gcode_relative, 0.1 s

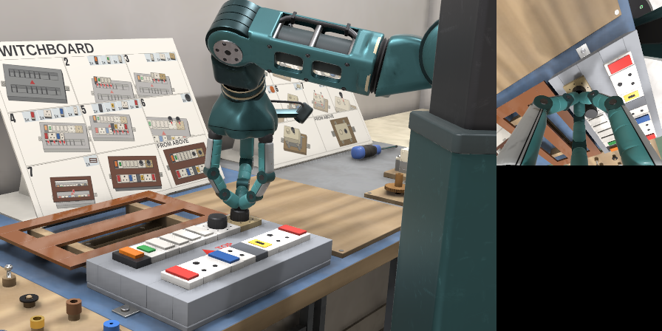R 250 236 67, 0 0 -100, -96 26 0, 0, tips 0 -8 151, 7 4 150, -7 4 150. Base. Camera -674 335 340, 97 -11 -23, -11 -99 4

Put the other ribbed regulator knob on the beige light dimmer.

G91 G1 X0.8 Y5.3 Z4.5 A0.2 B0.1 C1.8 S62.5
M100 (thumb) 0.0 -6.0 -0.3
M100 (index) 1.7 1.4 -0.4
M100 (middle) -1.7 1.4 -0.3
